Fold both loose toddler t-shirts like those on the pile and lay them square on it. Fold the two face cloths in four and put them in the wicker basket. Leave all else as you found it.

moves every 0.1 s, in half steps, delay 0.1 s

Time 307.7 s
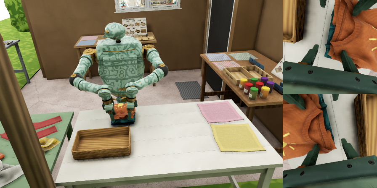C529 R444713560515599506506506400062e378657600 L471713561484599505496494600062e532649608

R501462488 L501464488496500499500
R500462492496500499500 L500462492496500499500
R501460496494500499500 L501462496496500499500
R500460498 L500460498496500499500
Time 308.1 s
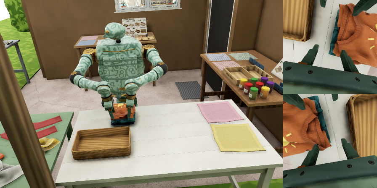C529 R445705556515599504505504400062e380652599 L471705558484599503496496600062e530645607

R500458498496500501500 L500458500496498501500
R500468500496500501500 L500466500496500501500
R500476500 L500476500
R500488502 L498488501
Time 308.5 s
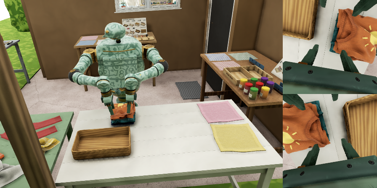C529 R445697556515599501505500400062e379648599 L471697557484599500495500600062e532641607

hold
hold
hold
B500502500
B500506500
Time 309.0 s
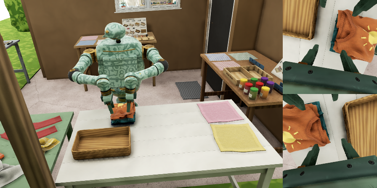C529 R445696556515599501505500400062e379647599 L471696557484599500496500600062e532640607

L502498500 B501512500
B501520500
B502527500
R504498501 B502533500
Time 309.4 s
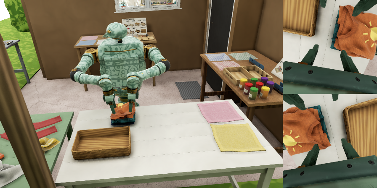C529 R450696556515599501505500400062e384647599 L476696557484599500496500600062e537640607

B502538500
B502543500
R501498502498500500500 B503548500
B503553501
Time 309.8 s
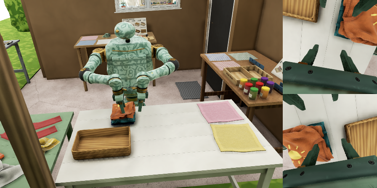C529 R466696556515599501505500400062e400647599 L492696557484599500496500600062e553640607

B503558501
B504560500
B504564500
R500500500 B504566500
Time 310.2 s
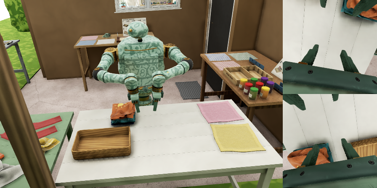C529 R492696556515599500505500400062e425647599 L518696557484599499495500600062e578640608

B504567500
B504568501
B504569501
B504568500
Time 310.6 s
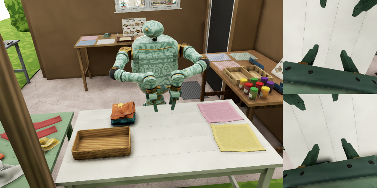C529 R521696556515599500505500400062e454647599 L547696558484599500495500600062e608640608

B503565500
B503564500
B504562501
B504558501
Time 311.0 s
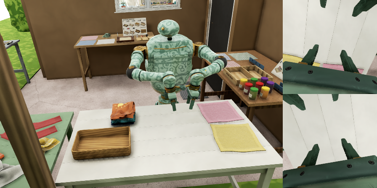C529 R550696557515599500505500400062e484647599 L576696558484599500495500600062e637640608

B503554500
B503550500
B502545500
B502539500
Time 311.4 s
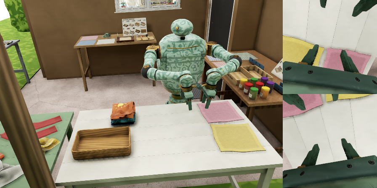C529 R575696557515599500505500400062e508647599 L601696558484599499495500600062e662640609

B502534500
B502528501
B501521500
B501515500
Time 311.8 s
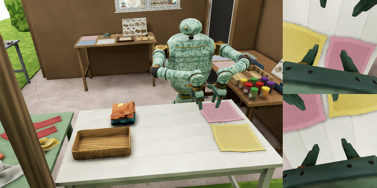C529 R591696557515599500505500400062e524647599 L617696558484599499495500600062e677640609

B501508500
hold
hold
hold
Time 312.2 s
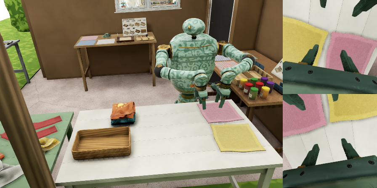C529 R595696557515599500505500400062e528647599 L621696558484599499495500600062e681640609

hold
hold
hold
hold
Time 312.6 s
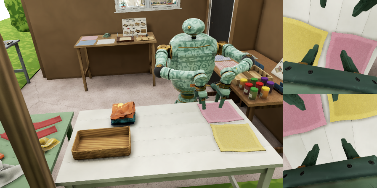C529 R595696557515599500505500400062e528647599 L621696558484599499495500600062e681640609

R504500516500500502468 L515500516500500498468
R509502529 L529504532499500498500
R514504543497500503500 L542506546497500497500
R516508551497500503500 L549508553499498496500
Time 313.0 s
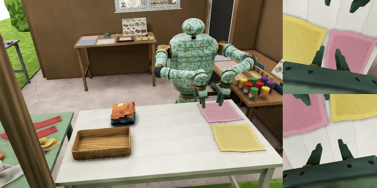C529 R596696560514599500505499400031e527647599 L624696561485599499495500600030e686640610

R515512555499500504500 L550512556499498496500
R515514555499500504500 L550514558499500496500
R515514555499500504500 L547516559500500494500
R515516555499498504500 L547518559
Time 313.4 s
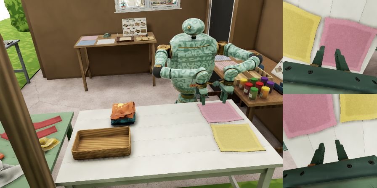C529 R599699571512599498505497400030e526648600 L634699573488599497494502600030e700640616

R513518555499498506500 L546520557500500494500
R513520557499500506500 L543520558500500494500
R513520557499500504500 L541520558500498494500
R513520557499500504500 L539522559499498496500
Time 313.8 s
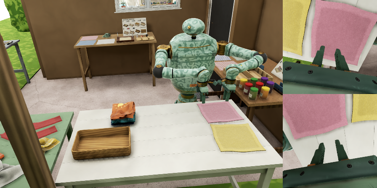C529 R602703583508600497506496400030e526648600 L644703586492600496494504600030e711641624

R511522554499500504500 L537524559499500496500
R511522554499500504500 L537526559500500494500
R511524556499498504500 L535524558
R510526558499498504500 L534524560501500496500
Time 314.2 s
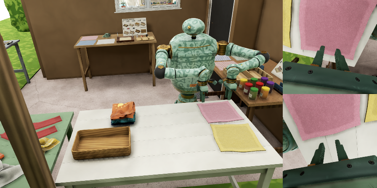C529 R604708595505600495506495400030e529649599 L653708599496600494493505600030e719643632

R510528560501500502500 L534528562
R509530562501500502500 L534532562503500497500
R508532560501500502500e524524502 L532534564503500497500
R507536555503500503500e524530504 L526538560503500497500
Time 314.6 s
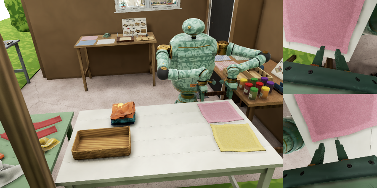C529 R606715608502600495507495400030e534652599 L660714612498600495494505600030e727646642

R504544549e521532507 L520544552
R502548540501500502500e516534508 L514548543502500499500
R499542529e510534509 L507542531
R500532516502500500500 L503532519
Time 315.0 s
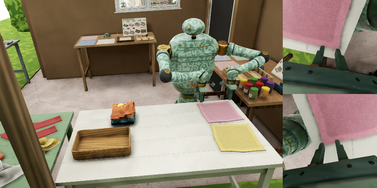C529 R607724619500600496507496400030e538659601 L665724624500600497494503600030e730650650

R500518508 L501518511500500498500
hold
hold
hold
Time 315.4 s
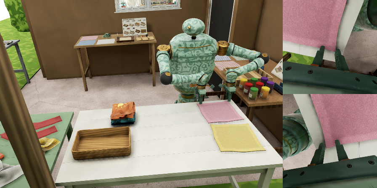C529 R607728621500600497507497400030e539663602 L665728626500600497494503600030e730653651

hold
R498506500 L495506503
R496514499498500500500 L490514506
R496518499 L490516506498500501500
R496516499498500501500 L492514506
L495508505
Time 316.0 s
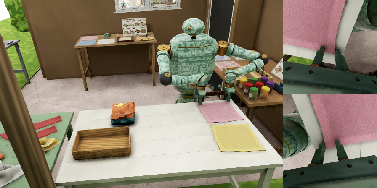C529 R607731621501600497507497400030e538665602 L664731627500600496494504600030e730655650

R500502500498500500500
hold
hold
hold
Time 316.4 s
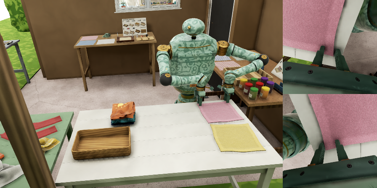C529 R607732621500600495507495400030e538665602 L663732628500600496494504600030e729655650

R500500502 L500502500
R500502502 L500504500
R500504500 L500504502
R500506500 L500504502
L500504500
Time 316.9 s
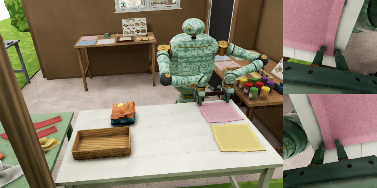C529 R607733621500600495507495400030e538665603 L663733628500600496494504600030e729656650

L500504500
hold
hold
L500504500
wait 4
R500504500500500500490 L500504500500500500490
R500504500500500500490 L500504500500500500490
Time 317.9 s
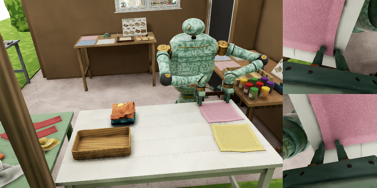C529 R607733621500600495507495400030e538666603 L663733628500600496494504600030e729656650

R500504500500500500490 L501504502502500500490
R500504500500500500490 L501504502502500500490
R498504501500500500493 L501504502502500500492
R498504501500500500494 L500504500500500498494
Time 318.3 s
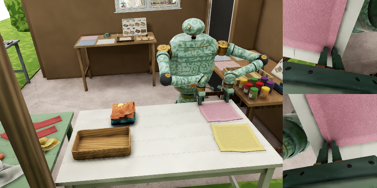C529 R607733621500600495507495400011e538666603 L663733628500600495494504600013e729656650

L500504498500498498494
L502504499500498500494
L502504499500500500500
hold
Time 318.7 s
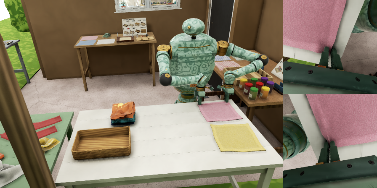C529 R607733621501600495507495400005e538666603 L663733628500600496493504600008e729656650

R498506501501500502490 L502504499
hold
L502504499
R498504501
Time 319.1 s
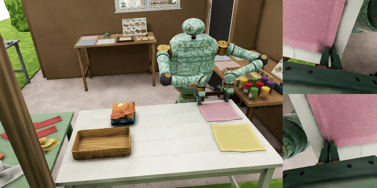C529 R607733621500600495507495400004e538666603 L663733628500600496493504600008e729656650

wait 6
R498506501
hold
hold
R498504501
L502502499
L502504499
hold
hold
L502504499
R498506501
hold
hold
R498504501
hold
hold
hold
R498506501
hold
hold
hold
R498504501
hold
hold
hold
hold
R498506501
hold
hold
hold
R498504501
hold
hold
hold
R498506501
hold
hold
hold
hold
L500490498500500498523
L501480494502500499500
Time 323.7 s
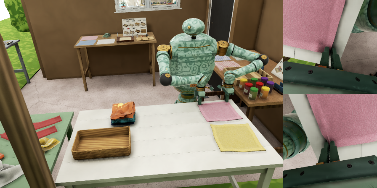C529 R607733621500600495507495400004e538665603 L663733628500600496493504600007e729656650

L502484490
L501492486504500499500
L501496480506500500500
L501498478
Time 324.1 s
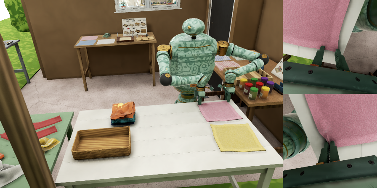C529 R607733621500600495507495400004e538665603 L663730626500600498493502600030e729654649

L502500484502500500500
hold
hold
hold
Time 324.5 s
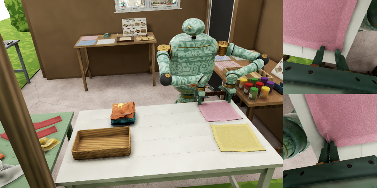C529 R607733621500600495507495400004e538665603 L664730623500600500493500600030e728654647

L495500511
L489500520
L489502518
L493506513
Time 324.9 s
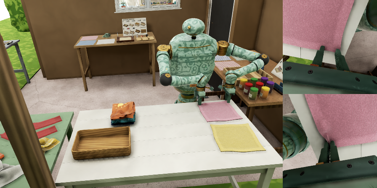C529 R607733621500600495507495400004e538665603 L663730625500600500493500600030e728654647

L496510507
L499512504
L500510502
L500504500
